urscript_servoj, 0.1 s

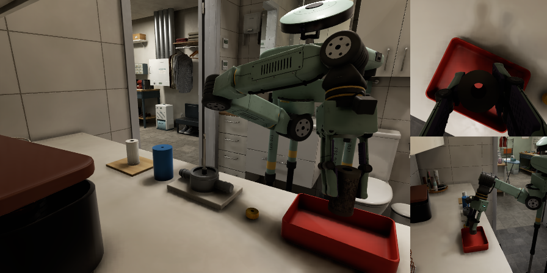R joints 26 110 -69 108 -84 88 54, 664 287 110, 34 22 -91, 54 -84 0, 36. Torso joints 601. Base. Camera 1092 362 297, -69 -67 -26, -70 72 0
servoj([0.4495, 1.9160, -1.2053, 1.8857, -1.4617, 1.5432, 0.9423])
rq_move(178)
set_torso([0.601])
set_base([0.000, 0.000, 0.0000])

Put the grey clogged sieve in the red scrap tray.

servoj([0.4565, 1.8908, -1.2406, 1.9239, -1.4949, 1.5136, 0.9632])
rq_move(194)
set_base([0.000, 0.000, 0.0001])
